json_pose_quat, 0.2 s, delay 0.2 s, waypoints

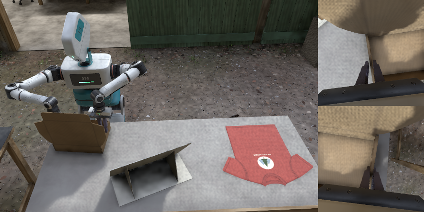R 452 -142 831, 5 -1 -100, -11 -99 1, 9. L 485 146 891, 6 -1 -100, -11 -99 0, 17. Base. Camera 1574 484 2045, -75 1 -66, 3 100 -2
{"right": {"position": [0.452, -0.142, 0.831], "rotation": [0.004, 0.998, -0.055, 0.026], "gripper": 0.009}, "left": {"position": [0.485, 0.146, 0.891], "rotation": [0.002, 0.998, -0.055, 0.029], "gripper": 0.017}, "base": [0.000, 0.000, 0.000]}

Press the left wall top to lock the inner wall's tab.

{"right": {"rotation": [0.004, 0.998, -0.056, 0.024], "gripper": 0.006}, "left": {"position": [0.485, 0.146, 0.895], "rotation": [0.001, 0.998, -0.055, 0.029], "gripper": 0.011}}
